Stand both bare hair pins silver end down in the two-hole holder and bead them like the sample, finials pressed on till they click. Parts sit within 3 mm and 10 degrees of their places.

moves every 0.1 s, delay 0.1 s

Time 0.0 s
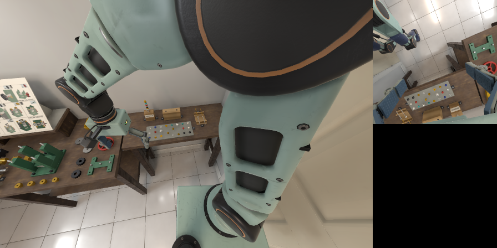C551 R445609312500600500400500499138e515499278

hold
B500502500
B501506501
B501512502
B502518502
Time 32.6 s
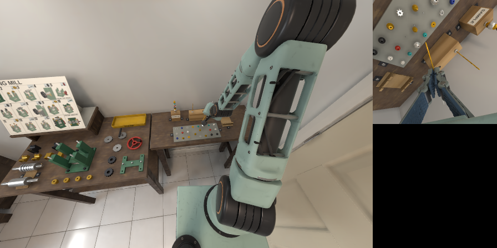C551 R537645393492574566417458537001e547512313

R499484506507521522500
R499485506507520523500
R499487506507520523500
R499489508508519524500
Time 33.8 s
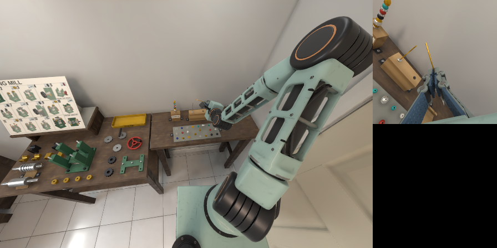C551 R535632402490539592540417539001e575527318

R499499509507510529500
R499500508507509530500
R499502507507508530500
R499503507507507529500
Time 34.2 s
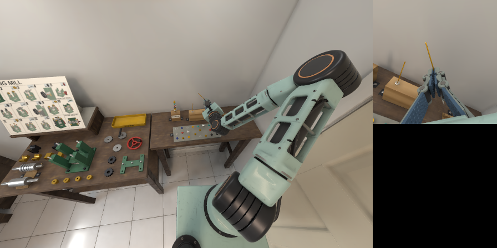C551 R535632406490525596577441523001e589543321

R499504507507507529500
R500505507507505528500e521548503
R499506506507503527500
R500506504506502523500
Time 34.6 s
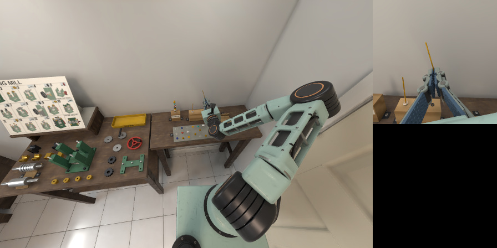C551 R534634409490510599596476512001e599564323

R500505503504501519500
R499504503503501513500
R499503502502501509500
R500502501501500505500
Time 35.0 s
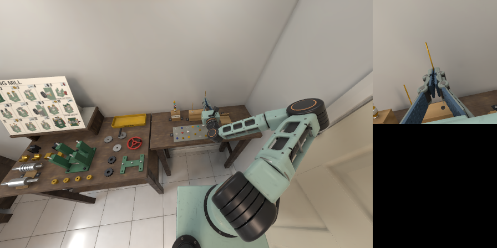C551 R534636410491503600600498509001e602575322

hold
R500500499500500501500
hold
R500500500
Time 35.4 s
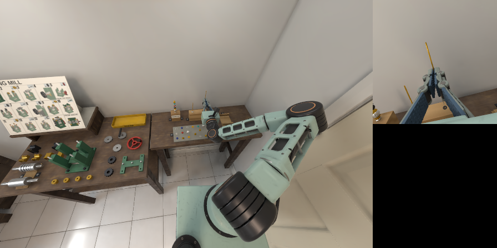C551 R534636410491503600600500509001e603576321

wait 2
R500501500
R500503500501500500500
R500504500
R500505500501500500500
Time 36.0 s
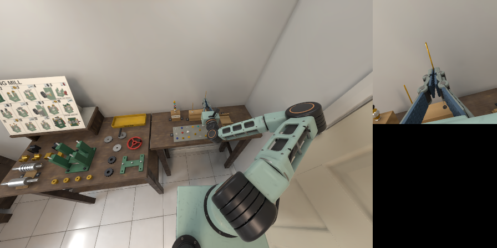C551 R534637410491502600600500509001e603578322

R500506500
R500506500
R500504500
R500502500
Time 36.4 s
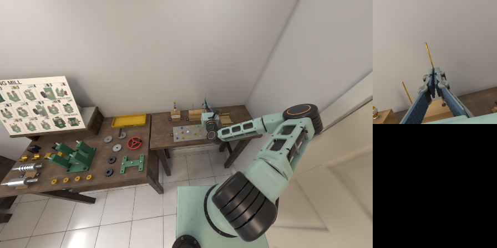C551 R534640410491501600600500509001e603580322

hold
hold
R500505500
R500510500
R500518500
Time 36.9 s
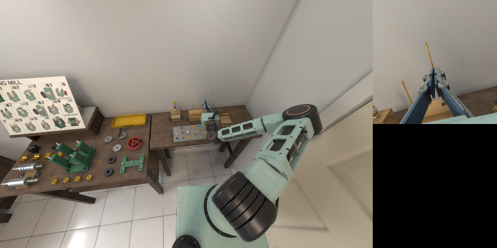C551 R534641410491501600600500509001e602582322

R500525500
R499528500
R500527500
R500521500e495514504
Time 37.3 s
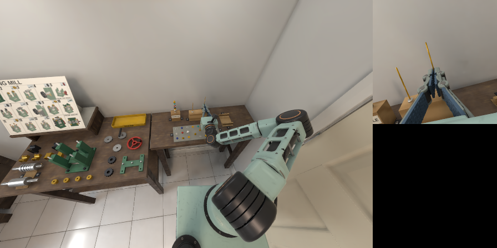C551 R534652410491501600600500509001e601591324

R500515500
R500508500
R500504500500500499512
R500501500
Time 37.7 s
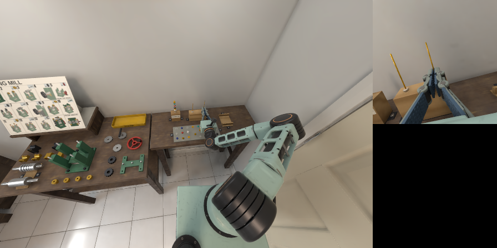C551 R534657410491501600600500509002e600594325

hold
hold
hold
hold
R501500495
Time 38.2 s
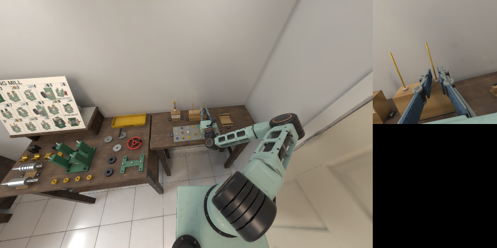C551 R534657410491501600600499509018e600594325

R501499487500500500509
R501496476499500498500
R500494469498499495500
R497494474494498484500
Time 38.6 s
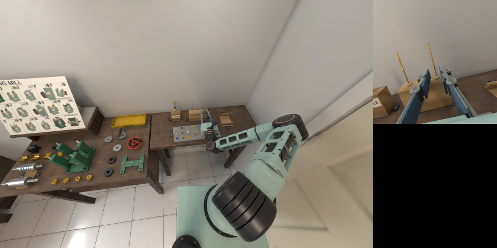C551 R534656401490503599599496510027e602592322

R494493483491496473500
R490493489489494468500e481443516
R490494489489493468500e473441517
R489495489489492469500
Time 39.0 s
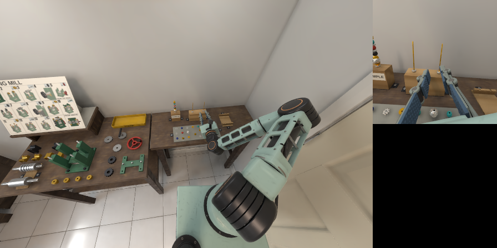C551 R531653395488523597588457521027e596570327

R489496489489491469500
R488496489489488469500
R488497489489486470500
R489499488489485471500
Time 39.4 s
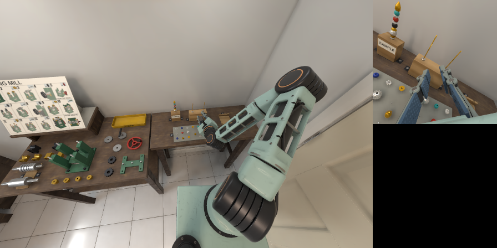C551 R526652390487543589554428543027e581546329

R489500488489484471500
R489500488489482472500
R489501488489481474500
R489502488490479475500
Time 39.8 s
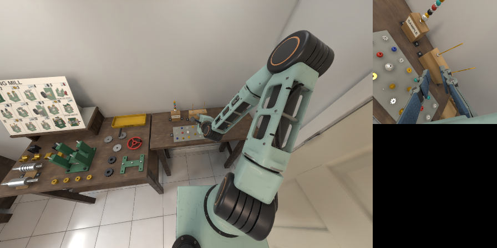C551 R522652384486562577508423564027e562526325

R489503488490478476500
R489504488489477476500
R489505488489476478500
R490506489489475479500
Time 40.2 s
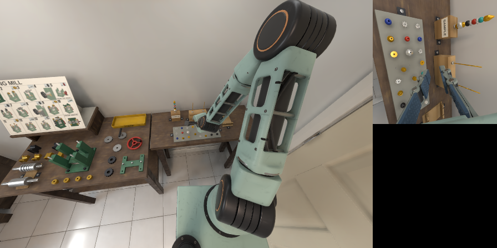C551 R517654379487578562460439568027e547516318

R491507488489474479500
R491507489490474481500
R491507490490473483500
R492509490489472484500
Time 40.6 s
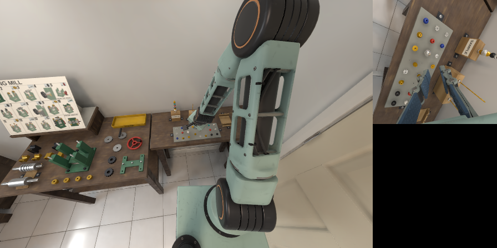C551 R513657374489589544421466551027e533512315

R492509490488471485500
R492510490488470486500
R493511491489470488500
R494512491488471490500
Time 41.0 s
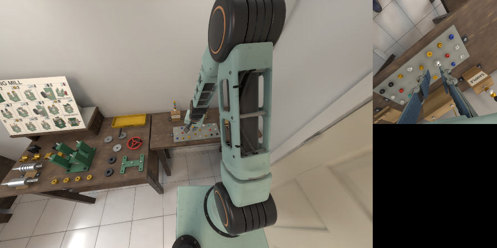C551 R510661370493597523401490513027e524514316

R495512493488472491500
R495511494490474493500
R496509495491478495500
R497507496493484497500
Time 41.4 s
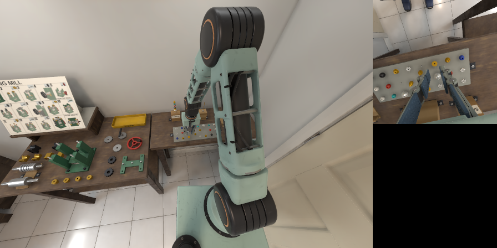C551 R508665367498600505403500476027e522519322

R498505497495489498500
R499503498497493499500
hold
R500500500
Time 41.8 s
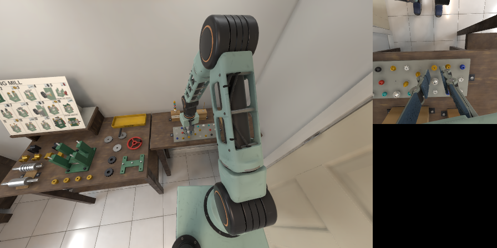C551 R507667366500600500407500464027e522521324

R500500500500500500500
hold
R500500500
R500501500500500500496
R500505500
R500510500
R501515500
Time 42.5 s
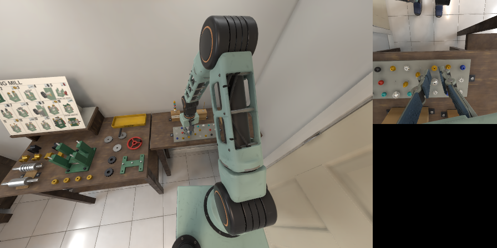C551 R507668367500600500407500464023e522523326

R501516500
R501513500
R500508500
R500505500501500500500
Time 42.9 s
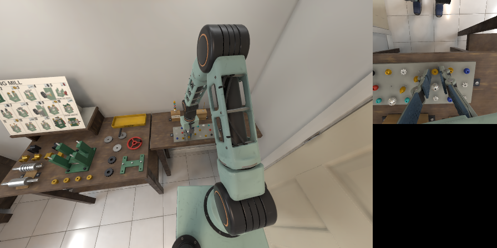C551 R508674366500600500407500464023e521527329

hold
hold
R500501500
R500501500500500500490
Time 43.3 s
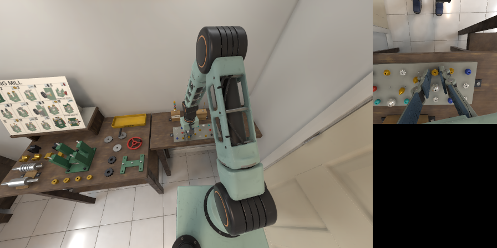C551 R508675367500600501407500464023e521527329

R500501500500500500490
R500501500500500500490
R500501500
hold
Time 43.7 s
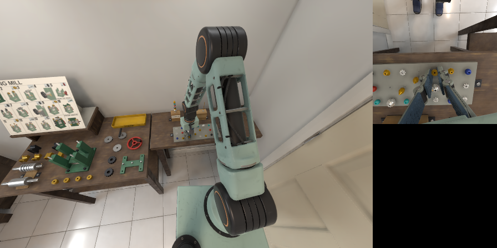C551 R508675367500600501407500464014e521527329

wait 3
R500497500
R500491500
R500480503
R502471508
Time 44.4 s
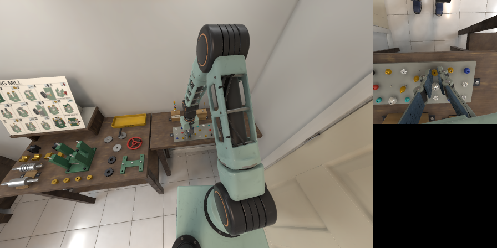C551 R508671367500600501407500464014e522524326

R505463521
R507460533
R508459538
R508459539
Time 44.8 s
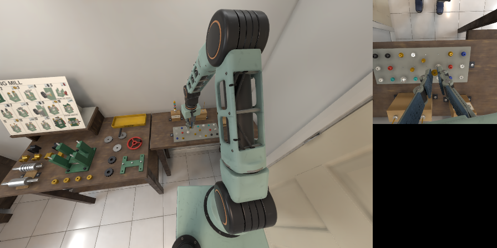C551 R510654379500600500407500464014e527519322

R508459538
R508460539
R508461539
R507465537
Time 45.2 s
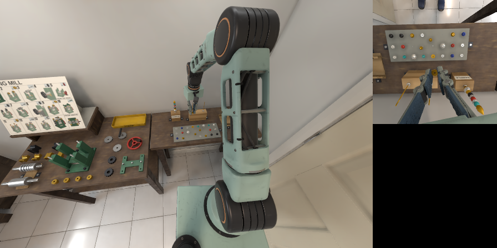C551 R514636396500600500407500464014e530519323

R504472535
R501482531
R499490525
R498496517
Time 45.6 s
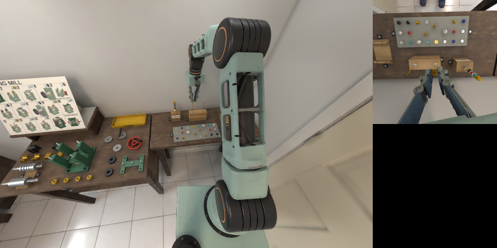C551 R515627409500600500407500464014e530525328

R498499509
R499499505
hold
hold
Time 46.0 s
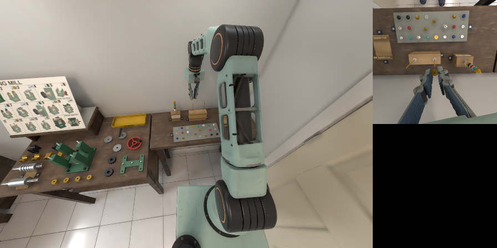C551 R514626411500600501407500464014e529527330

hold
R500504500
R500508499
R500513498
R500516498
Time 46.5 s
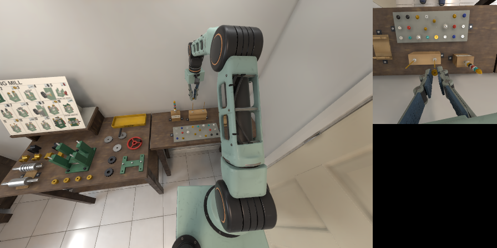C551 R514629411500600501407500464014e529527331

R500515499
R500514500
R500521500
R500531500
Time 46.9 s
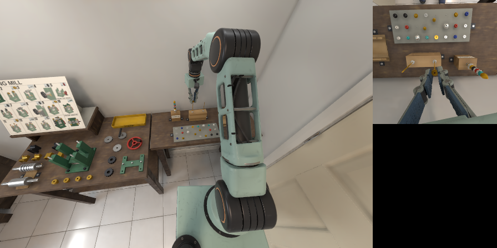C551 R514636411500600501407500464014e529530333

R500536500
R500534500
R500529500
R500524500
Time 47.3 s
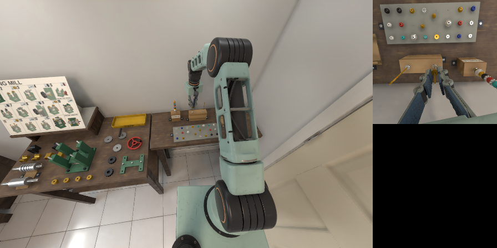C551 R514650411500600500407500464014e529536337

R500515500
R500507500500500500510
R500502500500500500508
hold
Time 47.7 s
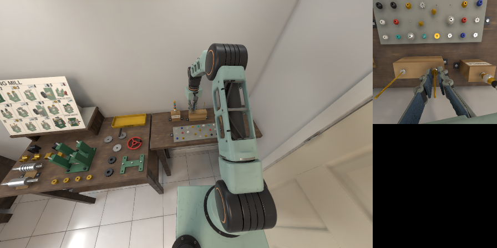C551 R514656411500600500407500464020e528538339

hold
hold
hold
R502500495
R505500487500500500507
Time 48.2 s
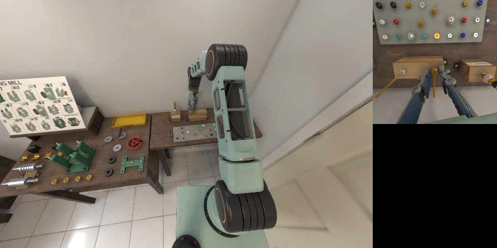C551 R514656411500600500407500464023e528538338

R507500472
R505503460
R494510454
R483517455
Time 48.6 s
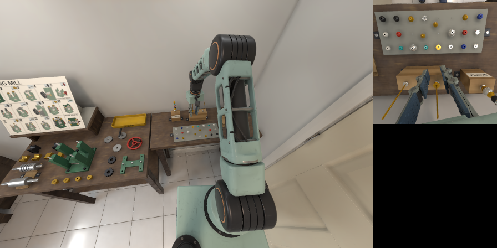C551 R516657398500600501407500464030e529528332

R479519459
R482516465
R487512474
R491509482
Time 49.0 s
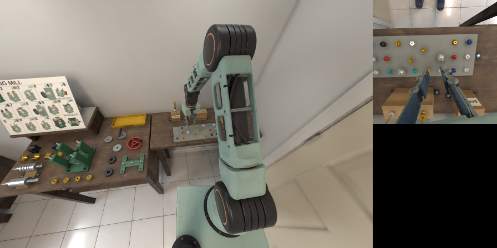C551 R508665381500600501407500464030e523525328

R495505490
R498502495
hold
hold
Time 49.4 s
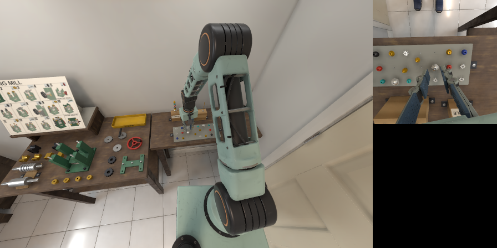C551 R506666377500600501407500464030e522525328

hold
R499505501500500500496
R499511500
R500516500
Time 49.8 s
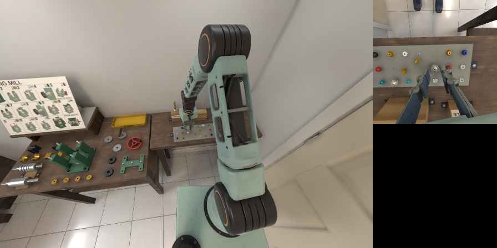C551 R506669377500600501407500464026e522527329

R501517500
R500513500
R500509500
R500505500
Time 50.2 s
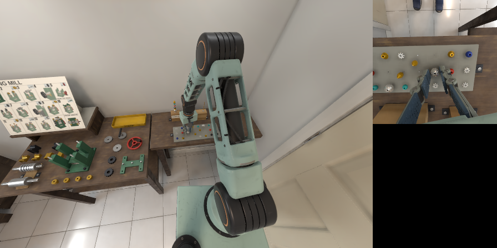C551 R506674377500600500407500464026e521530332

R500502500
hold
R500501500500500500490
hold
R500501500500500500492
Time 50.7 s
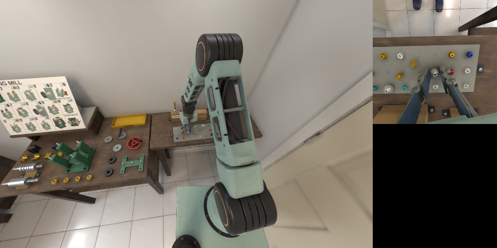C551 R506675377500600500407500464019e521531332

hold
hold
hold
R500496500
R500490501
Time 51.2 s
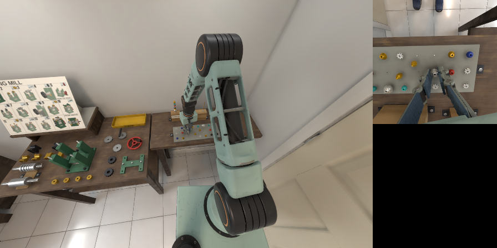C551 R506674377500600500407500464018e521530332

R501478504
R503466509
R507456520
R510452529
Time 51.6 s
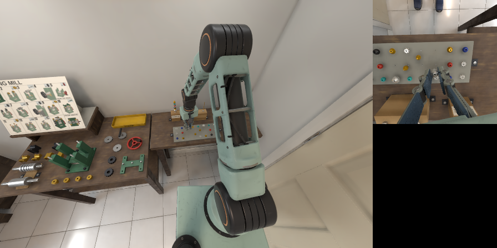C551 R508661381500600501407500464018e524524327

R511450534499500500500
R512450535
R512450535
R510454534
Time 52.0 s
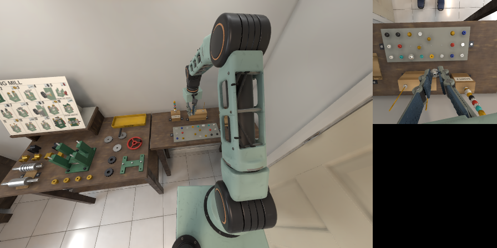C551 R513639396500600500407500464018e529521325

R507464532
R503476530
R500487525
R498494519
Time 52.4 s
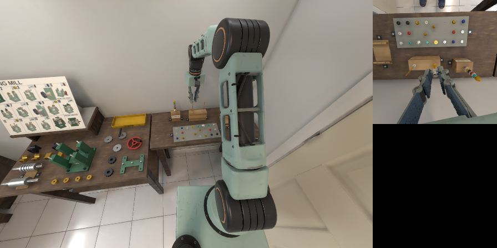C551 R514627408500600500407500464018e529525328

R498498511
R499500505
R500500502
hold
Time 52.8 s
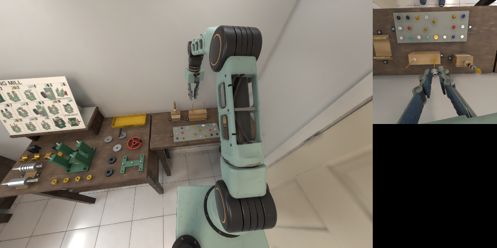C551 R514627412500600500407500464018e529527330

R500500500
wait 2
R500503499
R500508498
R501513498
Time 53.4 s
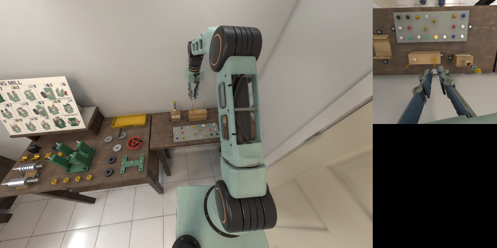C551 R514627411500600500407500464018e529527331

R501515499
R501513499
R500512499
R500519500
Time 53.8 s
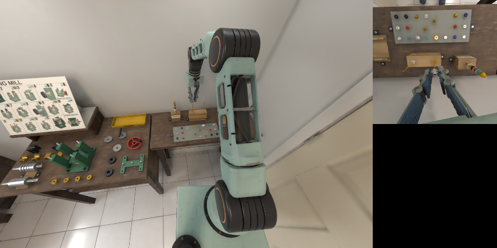C551 R514633411500600500407500464018e529529332

R500528500
R500533500
R500532500
R500528500
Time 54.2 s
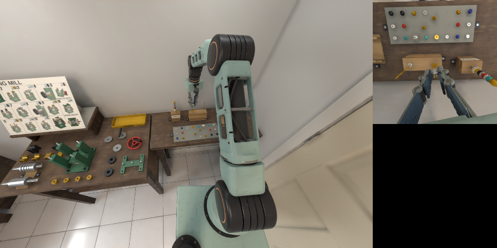C551 R514645411500600500407500464018e528534336

R500523500
R499514500
R500506500500500500510
R500501500500500500508
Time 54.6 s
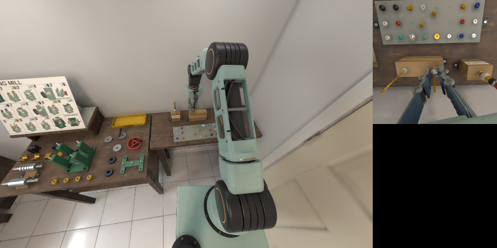C551 R514654411500600500407500464018e528537338

R500501500
hold
R500500500
hold
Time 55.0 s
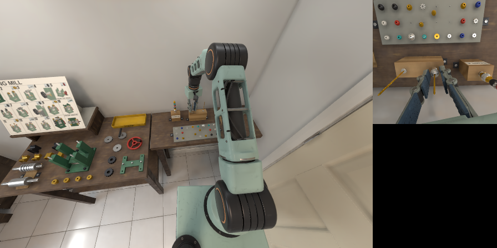C551 R514654411500600500407500464026e528537338

hold
R502499494
R504499486
R506500472
R503503459
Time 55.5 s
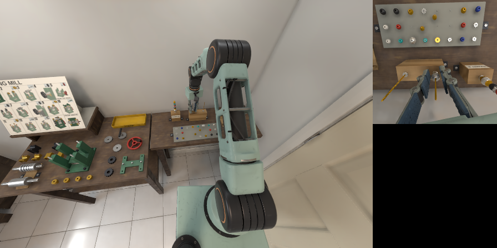C552 R516654404500600500407500464026e529533335

R491509452
R478515451
R472518451
R472518453
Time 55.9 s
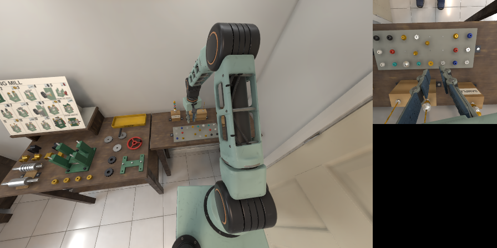C551 R508660384500600501407500464026e525524327

R475516458
R480513466
R485510474
R489507481
